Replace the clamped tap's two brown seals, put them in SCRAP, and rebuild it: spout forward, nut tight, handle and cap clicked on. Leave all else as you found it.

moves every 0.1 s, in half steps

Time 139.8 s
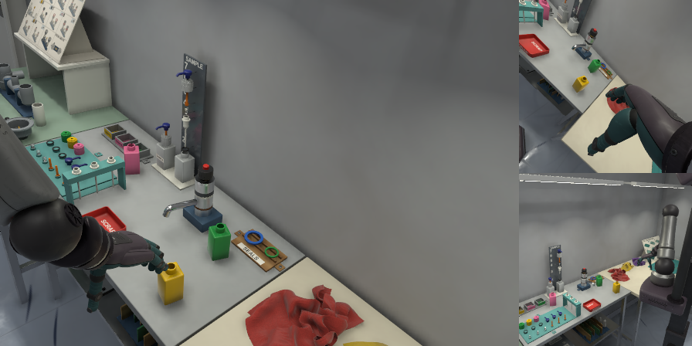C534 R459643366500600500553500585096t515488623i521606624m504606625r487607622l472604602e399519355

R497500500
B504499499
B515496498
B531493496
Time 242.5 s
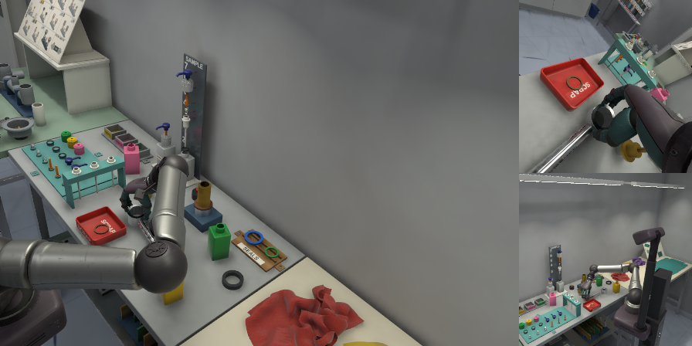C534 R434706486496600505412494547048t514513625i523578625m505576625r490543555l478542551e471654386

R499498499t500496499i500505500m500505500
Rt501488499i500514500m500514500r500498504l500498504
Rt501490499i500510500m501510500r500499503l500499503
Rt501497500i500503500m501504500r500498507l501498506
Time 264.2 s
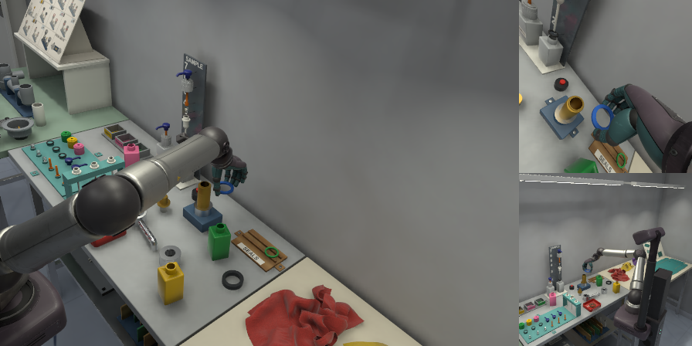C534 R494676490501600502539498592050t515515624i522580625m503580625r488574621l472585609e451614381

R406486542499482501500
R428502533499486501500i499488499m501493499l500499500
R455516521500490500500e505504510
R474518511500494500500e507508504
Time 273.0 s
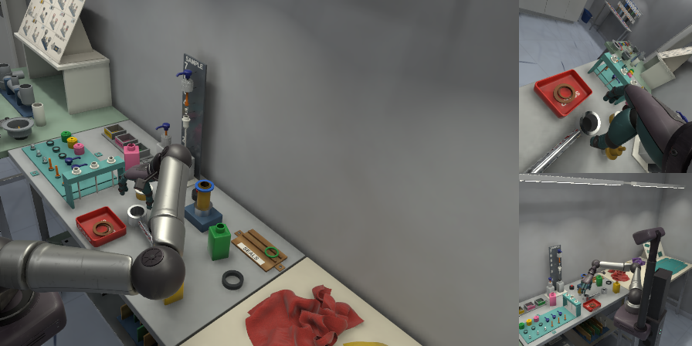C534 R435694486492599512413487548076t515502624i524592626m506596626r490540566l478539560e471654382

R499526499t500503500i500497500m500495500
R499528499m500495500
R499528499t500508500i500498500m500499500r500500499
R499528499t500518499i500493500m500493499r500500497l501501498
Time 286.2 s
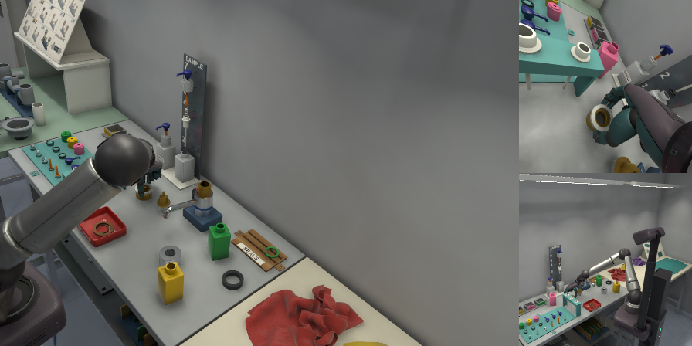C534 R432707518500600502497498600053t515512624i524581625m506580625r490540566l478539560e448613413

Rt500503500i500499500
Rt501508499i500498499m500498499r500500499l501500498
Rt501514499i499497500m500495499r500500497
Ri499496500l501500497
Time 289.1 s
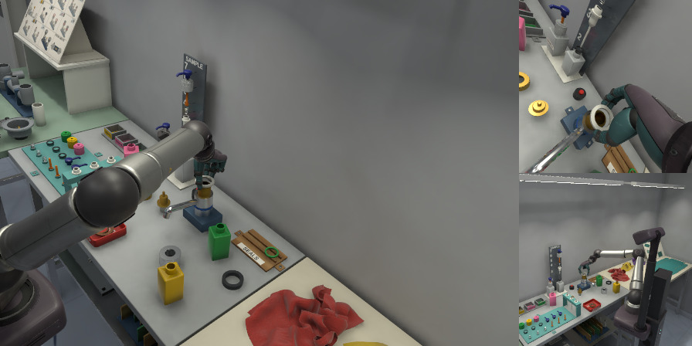C534 R482677496501600501531499595051t515513624i524579626m506579625r490542556l478541551e450613384

R500508500
R500512500
R497512500
R497514500
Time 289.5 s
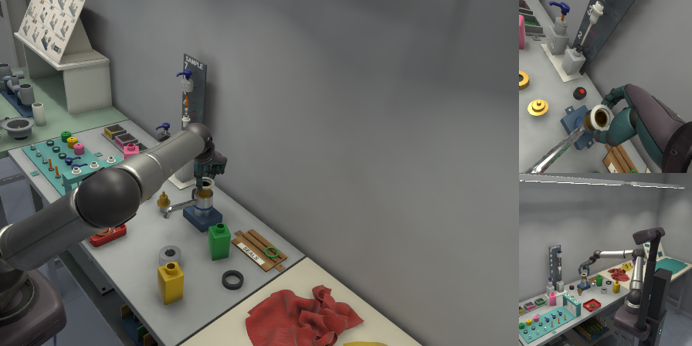C534 R482679496501600501531499595051t515513624i524579626m506579625r490542556l478541551e450613384

R499514499
R499514499
R499512499
R497512497
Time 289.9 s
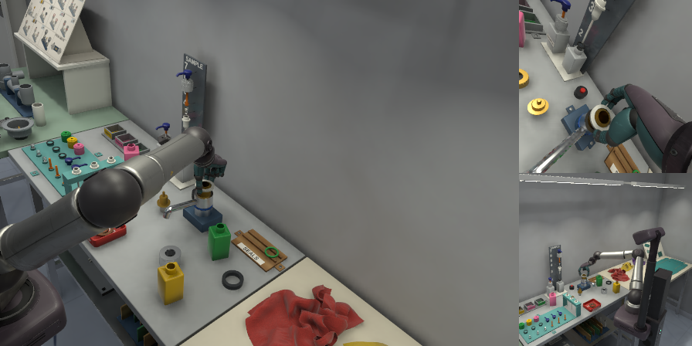C534 R482682496501600501531499595051t515513624i524579626m506579625r490542556l478541551e451614385

R497512497
R499514499
R499514499
R499514499
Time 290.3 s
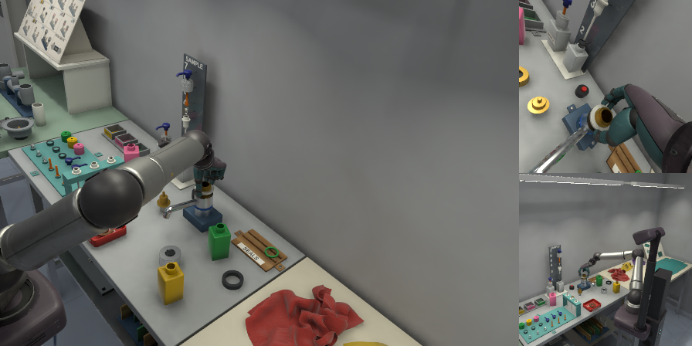C534 R482684496501600501531499595051t515513624i524579626m506579625r490542556l478541551e451614385

R499512499
R499512499
R499512499
R499514499
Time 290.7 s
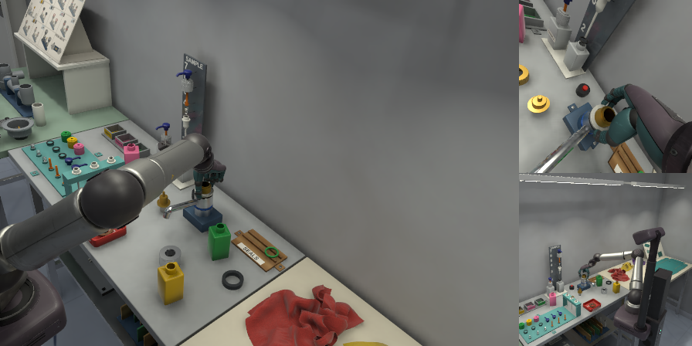C534 R482687496501600501531499595051t515513624i524579626m506579625r490542556l478541551e452614385

R499512499
R499510499
hold
R499502499
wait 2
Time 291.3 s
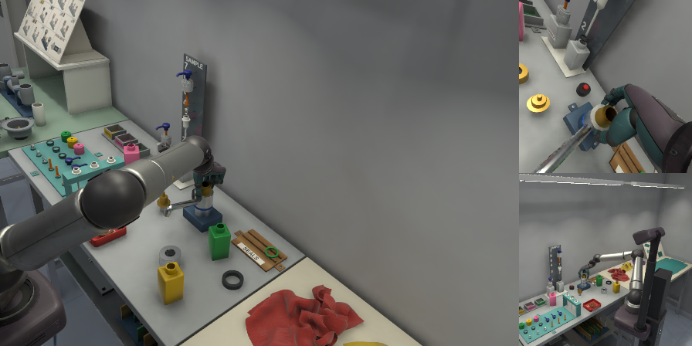C534 R482688496501600501531499595051t515513624i524579626m506579625r490542556l478541551e452615386

Rt500506500i500497500m500497500r500501500
Rt500501500i500500501m500500501r500500499
Rt500498500i500502500m500502500r500499500
Rt500496500i500504500m500504500r500499500
Rt500493500i500508499m500508499r500499502l500499501
Rt500495500i500506500r500499503l501498505
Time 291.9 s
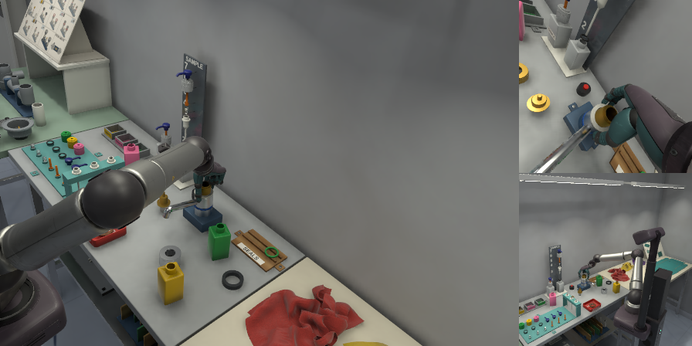C534 R482688496501600501531499595060t515509625i524584626m506583626r490541556l478541551e452615386

Rt500498500m500504500r500499507l500499504
Rl500499503
R499490499t500499500i500502500m500502500l500500502
R499478499r500500502
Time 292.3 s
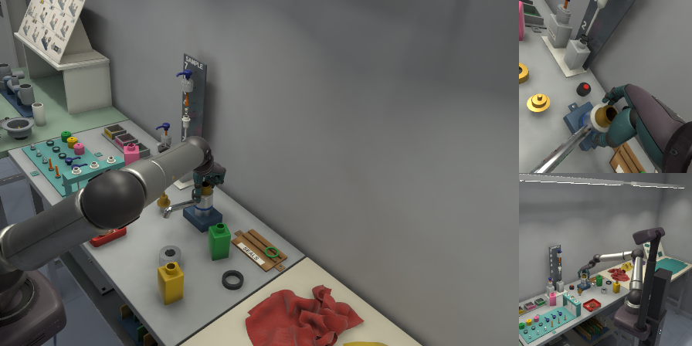C534 R482688496501600501531499595066t515506625i524587626m506587626r490540563l478539555e452615386

R499458499m500501500r500500502l501500502
R499438499r500500502e490490491
R500424494r500500502l500500502e488488489
R502422491l500500502e488488487
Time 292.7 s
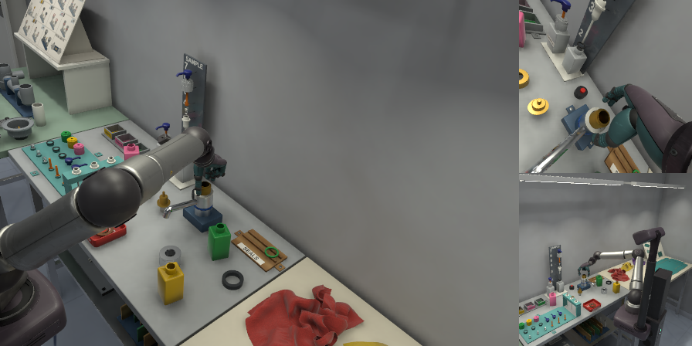C534 R482680496501600501531499595068t515505625i524589626m506589625r490540565l479539558e450613384

R511436470e487492472
R525456442e490500451
R538480408
R548498385
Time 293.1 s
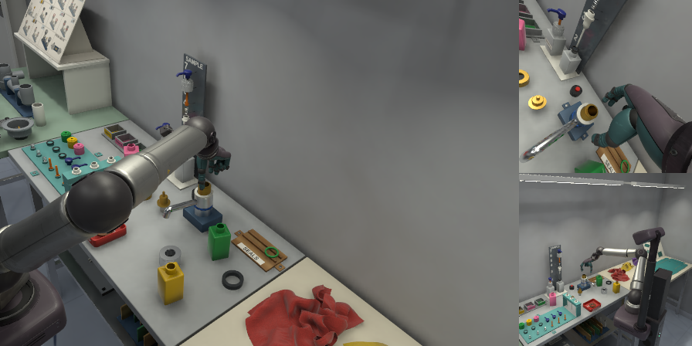C534 R486671488501600501531499595068t515505625i524589626m506589626r490540566l478539559e448612378

R553516374
R557526369e493536406
R556536371499500501500e494542407
R555542372e495548412
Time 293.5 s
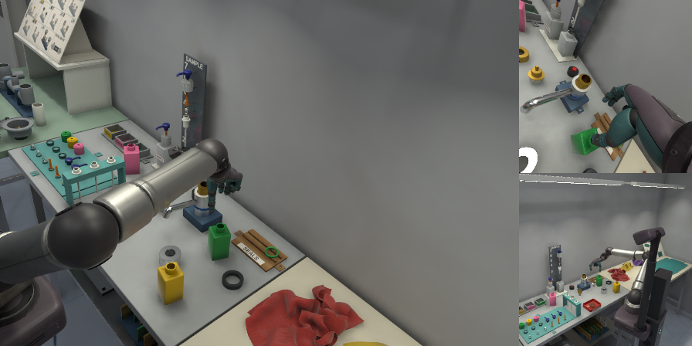C534 R495675468501600501531499595068t515505625i524589626m506589626r490540566l478539559e447617362

R552550375e494550417
R551560377e493554424
R547572384e494558431
R545584392497500500500e496560438
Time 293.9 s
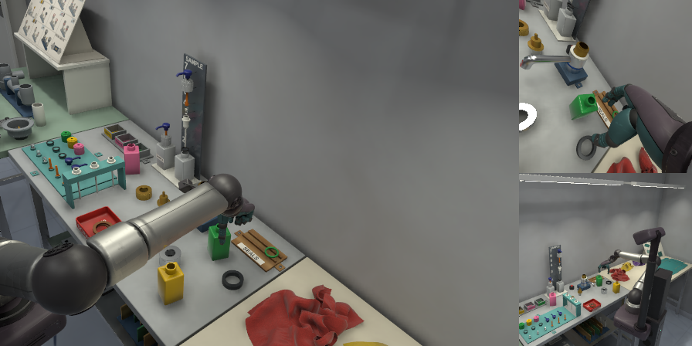C534 R504684447500600501531499595068t515505625i524589626m506589626r490540566l478539559e446626349

R536592414
R525596439
R514586467
R505568486
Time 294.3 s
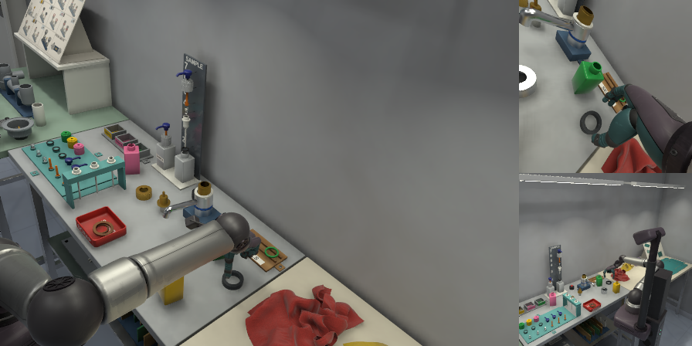C534 R509700436500600500531500595068t515505625i524589626m506589626r490540566l478539559e446635342

R498544496
R497522500
hold
hold
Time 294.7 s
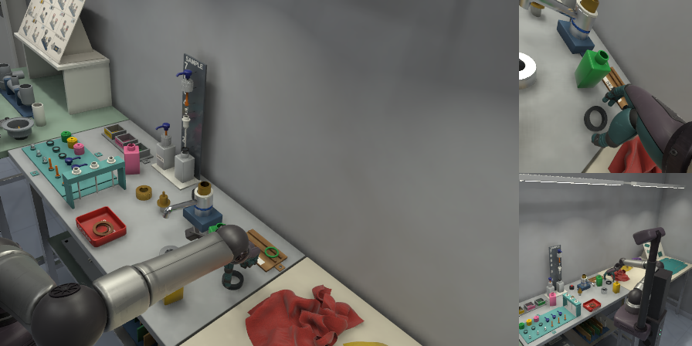C534 R509705435500600500531500595068t515505625i524589626m506589626r490540566l478539559e447637342

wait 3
R497504500
R499512501
R499526501
R499534501t500504500i500497500m500495500
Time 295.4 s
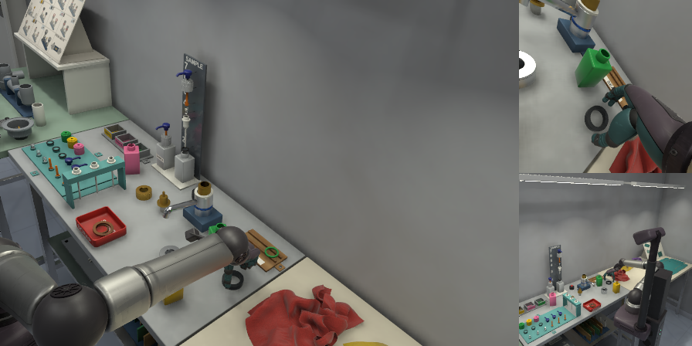C534 R509707435500600500531500595068t515505625i524589626m506589626r490540566l478539559e448637342

R497534500e508520497
R497526500m500495500
R497516500t500504500i500497500m500495500
Rt500504500m500495500
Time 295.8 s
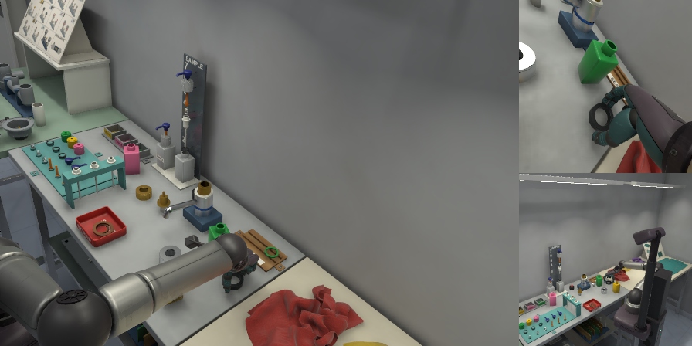C534 R509712435500600500531500595060t515509625i524586626m506583626r490540566l478539559e449640342

Ri500497500m500495500
Rt500504500i500496500m500495500
Rt500499500m500500499
Ri500496500
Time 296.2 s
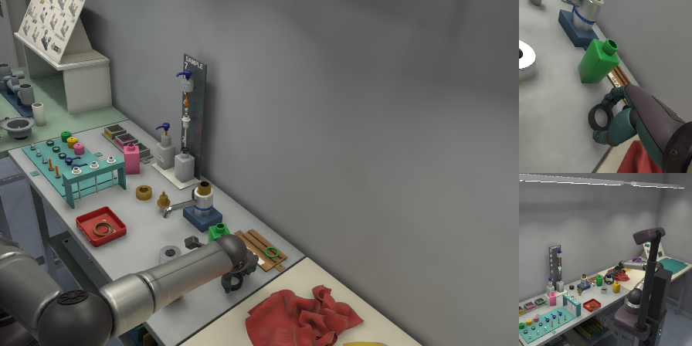C534 R509712435500600500531500595054t515511625i524581626m506580626r490540566l478539559e449640342

Ri500495500
hold
Rt500504499i500499499m500499500
Rt501509499i499498499m500497500r500501498l501500499
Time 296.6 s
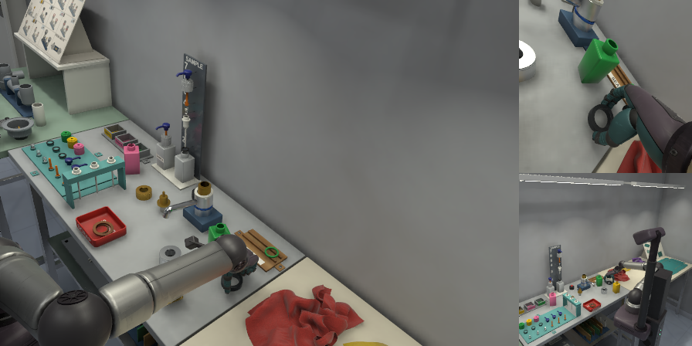C534 R509712435500600500531500595054t515510624i524579626m506580625r490540566l478539559e449640342

Rt501514499i499496499m500495499r500500497l501500497
R499498501t501511499i499494499
Rt501512499i500492499m500493499r500500497
Rr500500497l501500498
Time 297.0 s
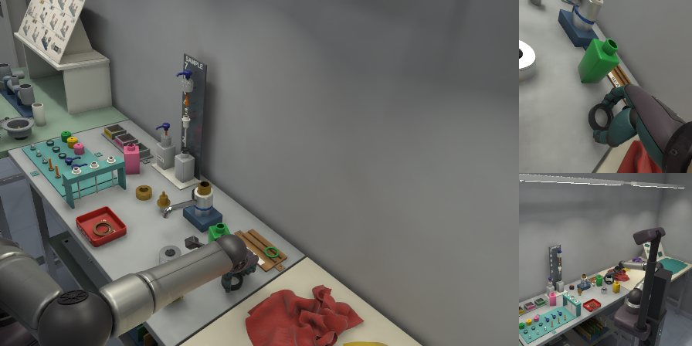C534 R509712435500600500531500595051t515513624i524580625m506579625r490540563l479539556e449640342

Rl501501498
Rr500500497l500500498
Rl500500498
hold
R497496500t500512499r500501497l500501498
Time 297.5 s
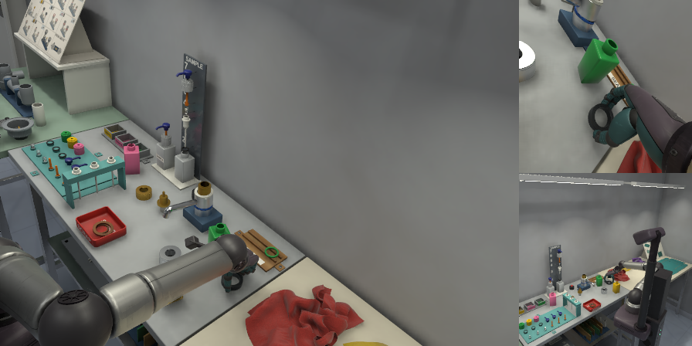C534 R509712435500600500531500595051t515512624i524579625m506578625r490540559l479540553e449640342

R497486500
R497472500
R497448500
R497426503r499501499l500501499
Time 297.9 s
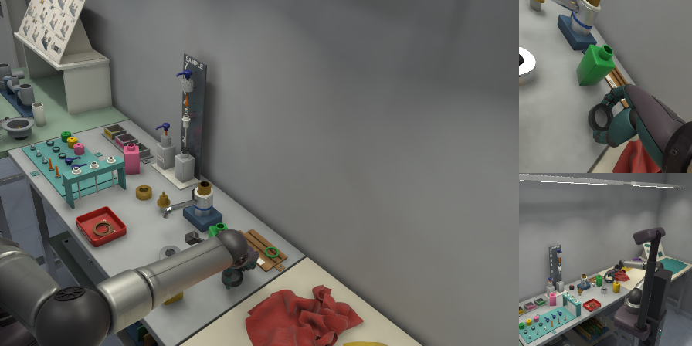C534 R509708435500600500531500595051t515512624i524579625m506578625r490541557l479541552e448638342

R492402515
R483388531e486452519
R472384556t501512499r500502499
R464392577
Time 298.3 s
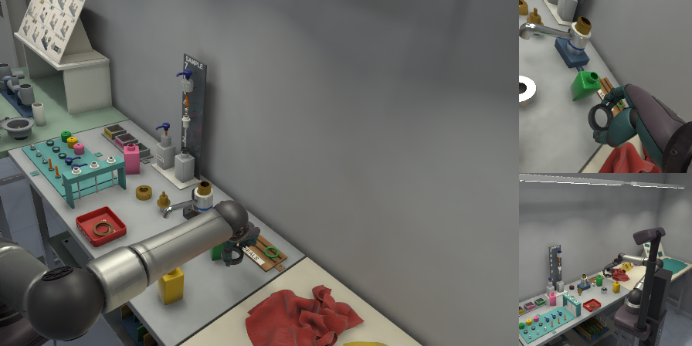C534 R507693439500600500531500595051t515512624i524579625m506578625r490542556l478542551e446631345

R456406595
R450420608
R446434615
R444444621e510454579
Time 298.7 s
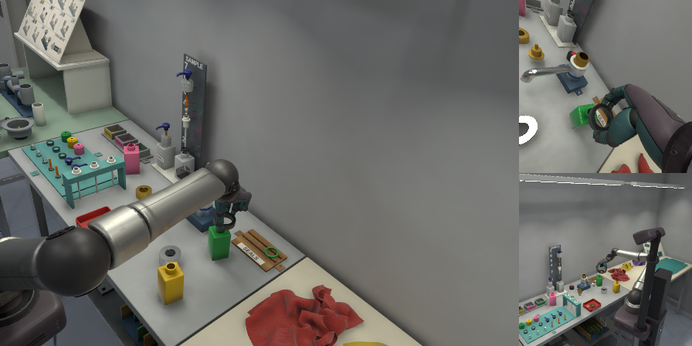C534 R500679456500600500531500595051t515512624i524579625m506578625r490543556l478542551e446621355

R442456625e512462583
R441466627
R441478627
R440486625
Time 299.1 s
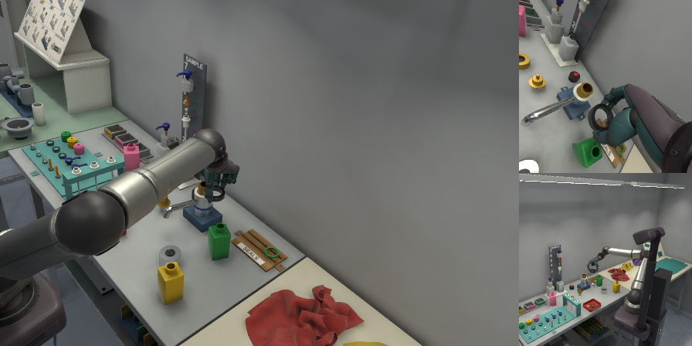C534 R491673476500600499531501595051t515512624i524579625m506578625r490543556l478542551e448614370

R446498612
R453508595
R467518564e510500552
R480522541
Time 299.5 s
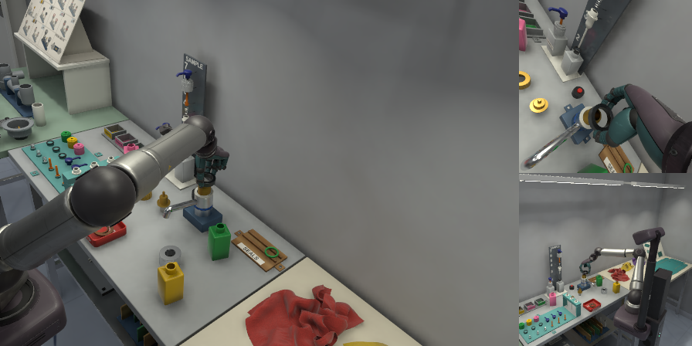C534 R483674494500600499531501595051t515512624i524579625m506578625r490543556l478542551e449612383

R490518518
hold
hold
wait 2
R500500500498500496500
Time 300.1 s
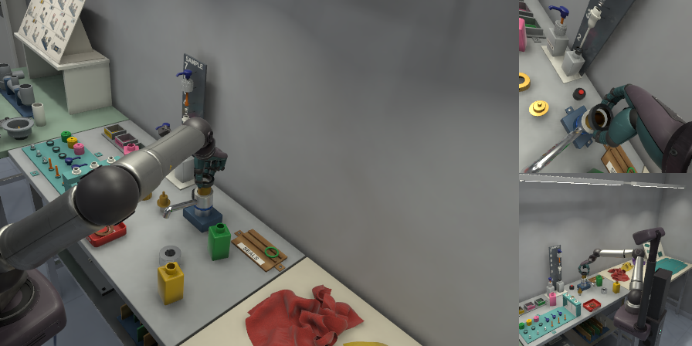C534 R482676496500600500531500595051t515512624i524579625m506578625r490543556l478542551e450612385

R501500501497500492500
R500502503495500490500
R500506500
R499510499
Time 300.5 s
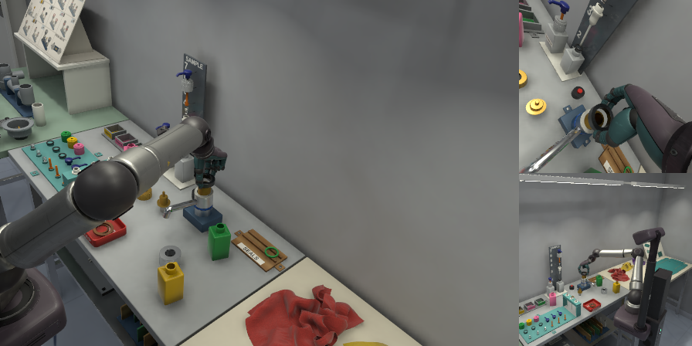C534 R483677496504600498531501595051t515512624i524579625m506578625r490543556l478542551e449611386

R497512497
R497514497
R499514499
R499514499
